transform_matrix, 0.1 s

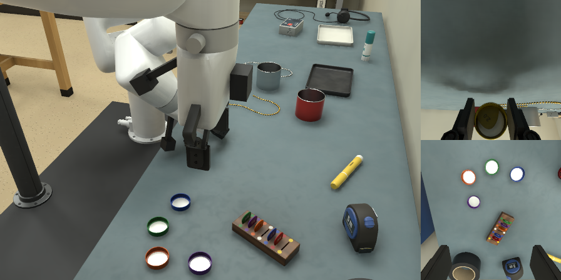R 378 -103 221, 0 0 -100, 0 100 0, 89. L 297 202 38, 44 52 -73, -76 65 0, 39. Camera 514 -540 552, -24 78 -58, 96 28 -1
right matrix: -1.000 -0.001 -0.001 0.378 -0.001 1.000 0.000 -0.103 0.001 0.000 -1.000 0.221; gripper: 0.089
left matrix: -0.475 -0.759 0.445 0.297 -0.550 0.651 0.524 0.202 -0.687 0.004 -0.726 0.038; gripper: 0.039

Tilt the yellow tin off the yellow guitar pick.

left matrix: -0.457 -0.763 0.456 0.299 -0.539 0.646 0.541 0.207 -0.707 0.001 -0.707 0.036; gripper: 0.029
